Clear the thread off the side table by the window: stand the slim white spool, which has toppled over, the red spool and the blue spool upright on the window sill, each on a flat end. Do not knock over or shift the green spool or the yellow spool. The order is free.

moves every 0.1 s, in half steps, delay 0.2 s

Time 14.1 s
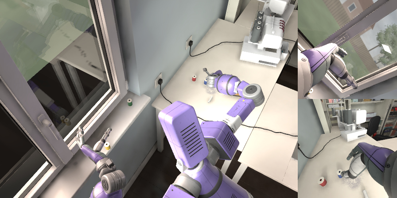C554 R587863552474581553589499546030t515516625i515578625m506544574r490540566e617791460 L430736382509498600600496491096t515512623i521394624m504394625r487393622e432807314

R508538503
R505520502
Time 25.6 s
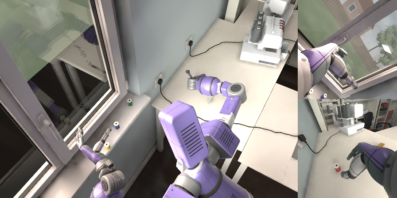C554 R564869556479578560594500533030t515516624i515578625m506543574r490540566e602806474 L430736382509498600600496491096t515512623i521394624m504394625r487393622e432807314

R507512506
hold
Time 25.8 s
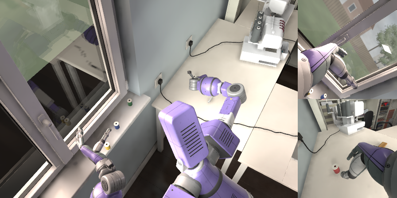C554 R566872558479578559594500533030t515516624i515578625m506543574r490540566e602807474 L430736382509498600600496491096t515512623i521394624m504394625r487393622e432807314

hold
R494506511t500501500i500499500
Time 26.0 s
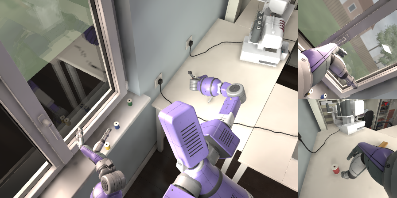C554 R566872558479578559594500533030t515516624i515578625m506543574r490540566e602807474 L430736382509498600600496491096t515512623i521394624m504394625r487393622e432807314

R490516526t500506500i501494500m500500499r500500499
R486526537t500502500i500498500m500501500r500500501
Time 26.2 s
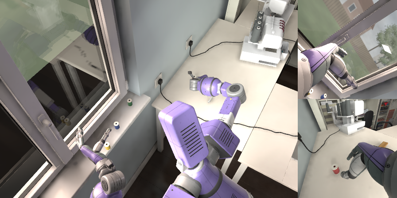C554 R566873559479578560594500533030t515516624i515578625m506543574r490540566e601808474 L430736382509498600600496491096t515512623i521394624m504394625r487393622e432807314

R486532541t500503500i500497500r501500500
R485536540t500499500i499500500m500500501r500500501
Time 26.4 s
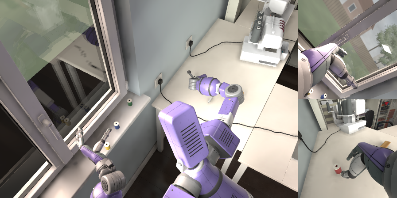C554 R564876564479578559594500533025t515519624i515575625m506544574r490540566e598812476 L430736382509498600600496491096t515512623i521394624m504394625r487393622e432807314

R489534534t500501500i500497500
R491528524t500504500i500495500
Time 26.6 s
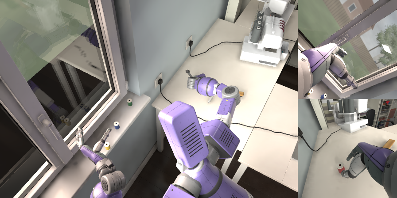C554 R563879567479578559594500533025t515519624i515574625m506544574r490540566e595817477 L430736382509498600600496491096t515512623i521394624m504394625r487393622e432807314

R495520513i500494500
R498512505t500504500i500494500r500500499
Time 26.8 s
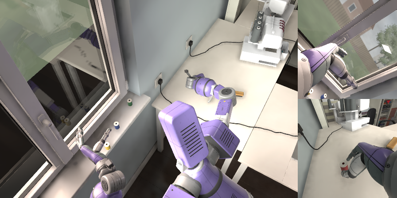C554 R562883570480578559594500533023t515520624i515572625m506543574r490540567e591821478 L430736382509498600600496491096t515512623i521394624m504394625r487393622e432807314

Rt500504500i500494500
Ri500494500
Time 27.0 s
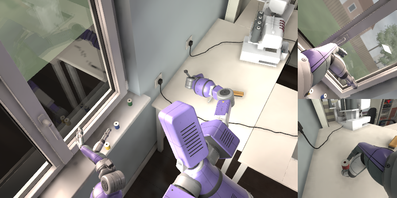C554 R562884571479578559594500533018t515523624i515569626m506543574r490540566e590822478 L430736382509498600600496491096t515512623i521394624m504394625r487393622e432807314

Rt500504500i501494500
R500500500t500501500i500497499
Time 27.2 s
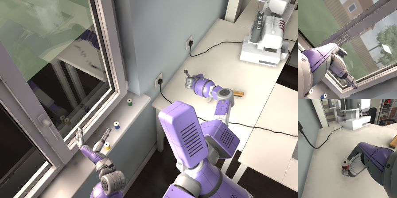C554 R562884571479578559594500533015t515525624i515565626m506543574r490540566e590822478 L430736382509498600600496491096t515512623i521394624m504394625r487393622e432807314

Rt500506499i501494498m500500499r500500499
R500498500t500510498i501491497m500500497r500500497
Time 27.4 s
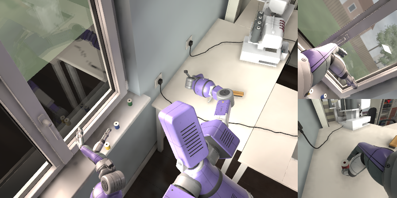C554 R562884571479578560594500533014t515524625i515564626m506543574r490540566e590822478 L430736382509498600600496491096t515512623i521394624m504394625r487393622e432807314

R497484499t501512497i502490497
R495470498t501513497i502489497m500500497r500500497
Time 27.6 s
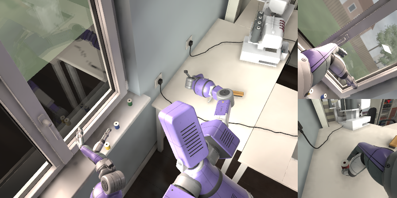C554 R562884571479578559594500533013t515525624i515563625m506543573r490540564e590822478 L430736382509498600600496491096t515512623i521394624m504394625r487393622e432807314

R486456489m500500497r500500497
R477446478500498500500m500500497
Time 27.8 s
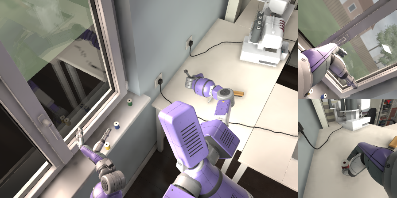C554 R561881570479578560594500533013t515526624i516563625m507544571r490540563e591821478 L430736382509498600600496491096t515512623i521394624m504394625r487393622e432807314

R460438465500492500500i501488497m500500497r500500497
R449434455500486500500
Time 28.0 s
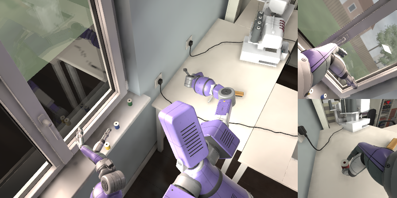C554 R559875568479578560594500533013t515526624i516564625m507544569r490540561e593818478 L430736382509498600600496491096t515512623i521394624m504394625r487393622e432807314

R442434449500478500500m500500497r500501497
R437434447498472501500
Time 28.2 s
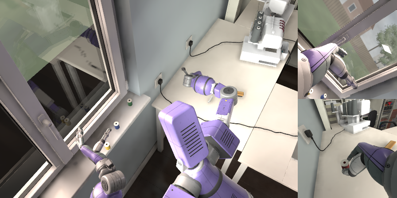C554 R553868563476577559593500538013t515526624i515563626m507544568r490540559e595815477 L430736382509498600600496491096t515512623i521394624m504394625r487393622e432807314

R436438445498472501500m500500497
R433438443500470500500t502512497m500500497r500501499
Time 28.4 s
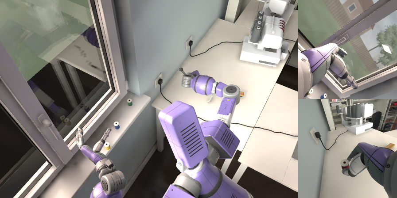C554 R546861558471578556588500547013t515526624i515563626m507544566r490541557e598811476 L430736382509497600600496491096t515512623i521394624m504394625r487393622e432807314

R433440443500470500500
R433442443498470501500m500501499r500501499
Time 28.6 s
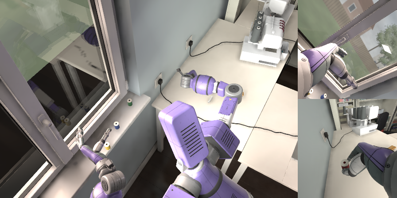C554 R537853550463578552581499558013t515526624i515563626m507544564r490542557e599808475 L430736382509498600600496491096t515512623i521394624m504394625r487393622e432807314

R431446439498470501500
R433450438500472500500
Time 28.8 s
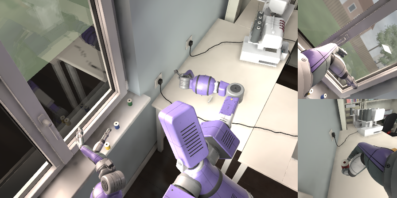C554 R532848545459578548576500565013t516526624i515563626m507544563r490542556e600807475 L430736382509498600600496491096t515512623i521394624m504394625r487393622e432807314

R429452435500472500500
R428454433500470500500
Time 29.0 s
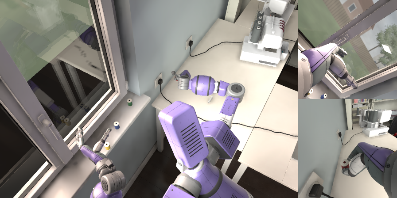C554 R522841536454578542567499574013t516526624i515563626m507545563r490542556e600807475 L430736382509498600600496491096t515512623i521394624m504394625r487393622e432807314

R430460433498470501500
R429460431498470501500
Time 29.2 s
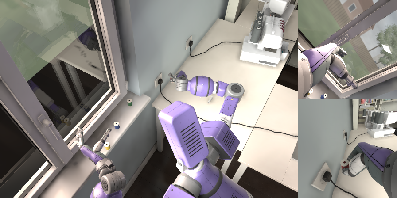C554 R517838531450578538561500579013t516526624i515563626m507545563r490542556e598808476 L430736382509498600600496491096t515512623i521394624m504394625r487393622e432807314

R429466429500470500500e464520516
R428470427500470500500e457520517
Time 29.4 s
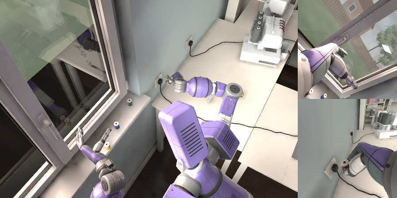C554 R509833523446578532552500586013t516526624i515563626m507545563r490542556e595810477 L430736382509498600600496491096t515512623i521394624m504394625r487393622e432807314

R430472426501472502500e448522517
R429474425500472500500e442524517
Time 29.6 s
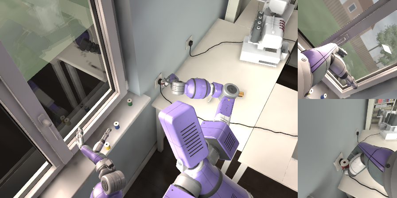C554 R499829513443578525540500592013t516526624i515563626m507545563r490542556e590813479 L430736382509498600600496491096t515512623i521394624m504394625r487393622e432807314

R429476425500470500500
R430482422498470501500
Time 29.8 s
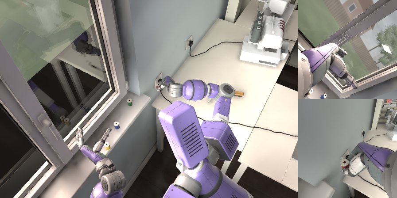C554 R493827506441578521533499595013t516526624i515563626m507545563r490542556e584815481 L430736382509498600600496491096t515512623i521394624m504394625r487393622e432807314

R430484422498470501500
R429484420500470500500
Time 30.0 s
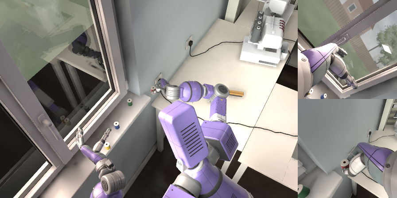C554 R486825498439578514522500598013t516526624i515563626m507545563r490542556e577818483 L430736382509498600600496491096t515512623i521394624m504394625r487393622e432807314

R427486421500470500500e421514505
R428488423500472500500t500511497r500501500e424508501
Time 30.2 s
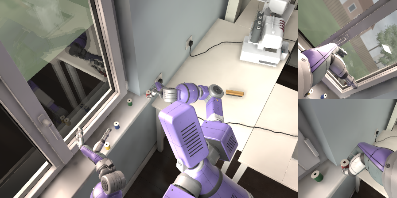C554 R476823487438578506508500600013t516526624i515563626m507545563r490542556e568820483 L430736382509498600600496491096t515512623i521394624m504394625r487393622e432807314

R425492422498470501500e421508496
R425498426498472501500e424508492
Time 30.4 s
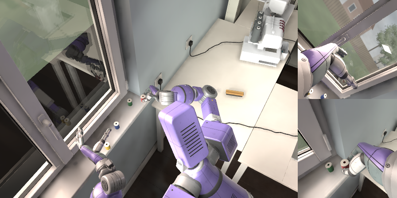C554 R468822478438578499498500600013t516526624i515563626m507545563r490543556e560821484 L430736382509498600600496491096t515512623i521394624m504394625r487393622e432807314

R425510435500476500500e429512488
R423518445501480502500e431514483
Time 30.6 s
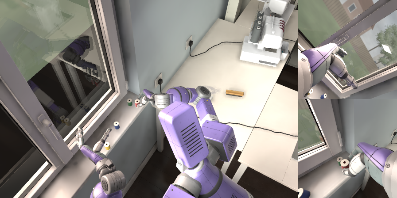C554 R462822472438578493490500599013t515526624i515563626m507545563r490543556e552822483 L430736382509498600600496491096t515512623i521394624m504394625r487393622e432807314

R433530462501488502500
R444538479
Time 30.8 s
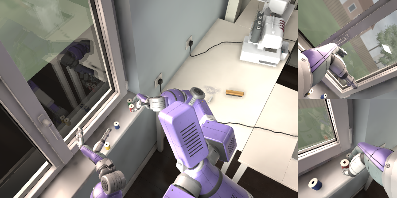C554 R454823466439578489482500598013t515526624i515563626m507545563r490543556e544823481 L430736382509498600600496491096t515512623i521394624m504394625r487393622e432807314

R463536495
R475530503
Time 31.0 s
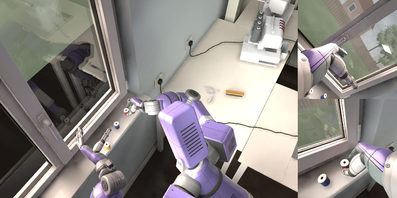C554 R448827463439578488480500598013t515526624i515563626m507545563r490543556e539825479 L430736382509498600600496491096t515512623i521394624m504394625r487393622e432807314

R486516504
hold
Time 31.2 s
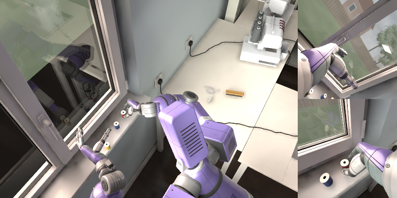C554 R445831463439578488480500598013t515526624i515563626m507545563r490543556e538827478 L430736382509498600600496491096t515512623i521394624m504394625r487393622e432807314

hold
hold
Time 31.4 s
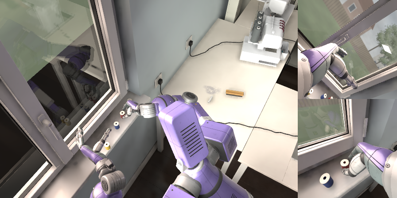C554 R444831463438578488480500598013t515526624i515563626m507545563r490543556e538828478 L430736382509498600600496491096t515512623i521394624m504394625r487393622e432807314

hold
R502508499
R502516499
R500516500
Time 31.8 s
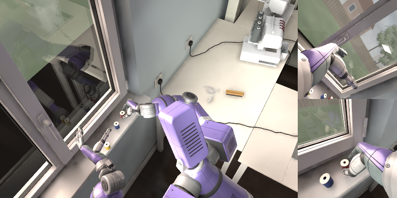C554 R444831463438578488480500598013t515526624i515563626m507545563r490543556e538828478 L430736382509498600600496491096t515512623i521394624m504394625r487393622e432807314

R498510501t501509498i501491497
Rt500503499i500497499
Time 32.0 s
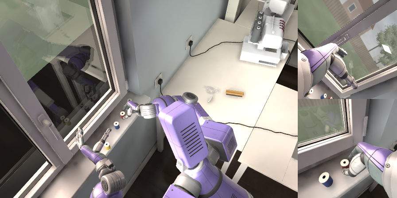C554 R444834463438578488480500598013t515526624i515563626m507545563r490543556e538829478 L430736382509498600600496491096t515512623i521394624m504394625r487393622e432807314

R500500500t500499500i500501500
Rt500499500i500501500
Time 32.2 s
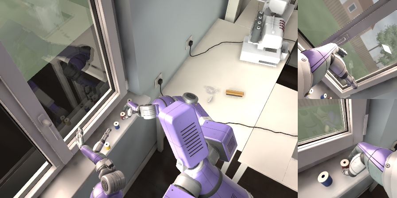C554 R444834463438578488480500598013t515526624i515563625m507545563r490543556e539829478 L430736382509498600600496491096t515512623i521394624m504394625r487393622e432807314

Rt500498500i500502500
Rt500498500i500502500
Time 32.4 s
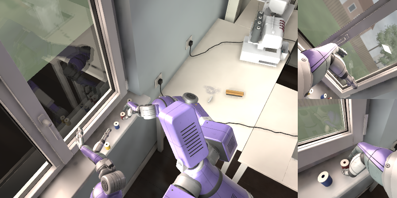C554 R444834463438578488480500598016t515524624i515565626m507545563r490543556e539829478 L430736382509498600600496491096t515512623i521394624m504394625r487393622e432807314

Rt500495500i500507500m500500502r500499502
Rt500492500i500511500m500499506r500499505
Rt500494500m500500506r500499505
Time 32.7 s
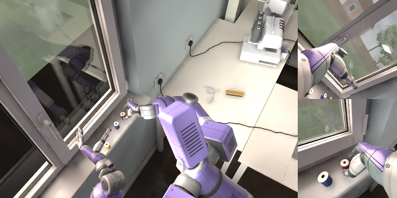C554 R444834463438578488480500598018t515523624i515567626m507545563r490543556e539829478 L430736382509498600600496491096t515512623i521394624m504394625r487393622e432807314

Rt500498500m499500506r500499505
Ri500501500m499500505r500499505
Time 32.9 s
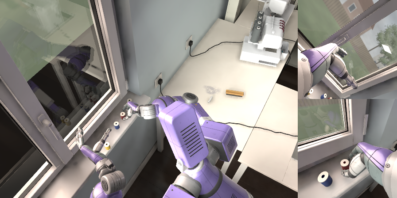C554 R444834463438578488480500598026t515518624i515574626m507544567r490542559e539829478 L430736382509498600600496491096t515512623i521394624m504394625r487393622e432807314

R504492500500498500500m500499504r500498504
R512476501
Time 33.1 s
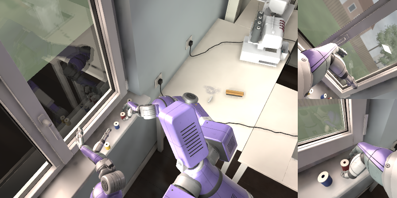C554 R444834463438578488480500598029t515517624i515577626m506544571r490542562e539829478 L430736382509498600600496491096t515512623i521394624m504394625r487393622e432807314

R523460507499498498500
R535448515501496493500m500500501e520464515
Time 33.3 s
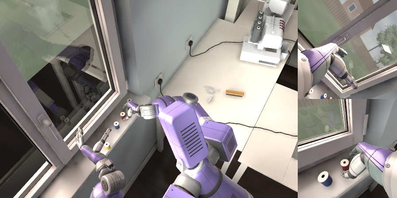C554 R445833464438578487480500598028t515517624i515577626m506543573r490540565e539828478 L430736382509498600600496491096t515512623i521394624m504394625r487393622e432807314

R552448527503494488500e535458519
R571460541506488480500e558460522
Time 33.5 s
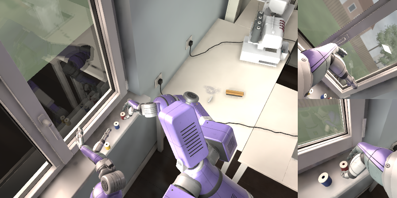C554 R448828464439578487479500598028t515517624i515577626m506543574r490540566e541825480 L430736382509498600600496491096t515512623i521394624m504394625r487393622e432807314

R585480552507482473500
R587498557508480470500
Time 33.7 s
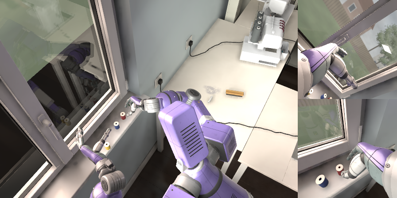C554 R454823468444582487476500597028t515517624i515577626m506543574r490540566e547820482 L430736382509497600600496491096t515512623i521394624m504394625r487393622e432807314

R584512561508480470500
R584520561511480471500
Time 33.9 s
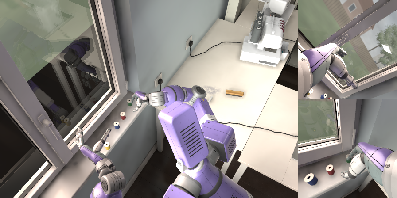C554 R464822473454588486469499595028t515517624i515577626m506543574r490540566e556818484 L430736382509497600600496491096t515512623i521394624m504394625r487393622e432807314

R584524561513480470500t500504501i500495500
R583526559513480470500t500504500i500495499m500500499
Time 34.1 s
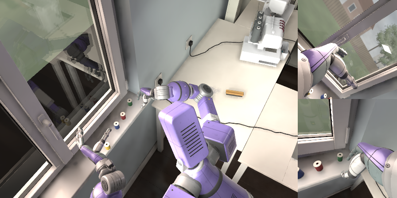C554 R476824482468594486460500592028t515517624i515577626m506543574r490540566e565816484 L430736382509498600600496491096t515512623i521394624m504394625r487393622e432807314

R583528559516482471500t500501500i500498500m500501500
R585528558516482473500t500501500i500498500
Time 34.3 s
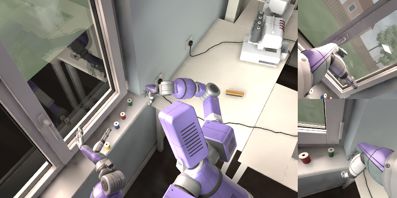C554 R483827487476596488455500589025t515519625i515574626m506543574r490540566e574815484 L430736382509498600600496491096t515512623i521394624m504394625r487393622e432807314

R584528556516480473500t500505499i500494499m500500499r500500499
R585528554518480472500t500501500i500498500m500499500r500500501
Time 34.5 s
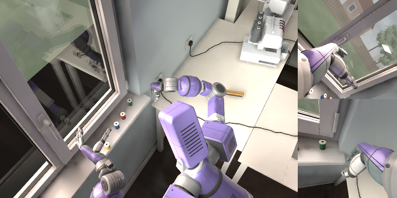C554 R493830493487599493449500586023t515520624i515573625m506544574r490540566e583813482 L430736382509498600600496491096t515512623i521394624m504394625r487393622e432807314

R589530552519480474500i500501500m500500501r500500501
R589530546520480476500m500500501
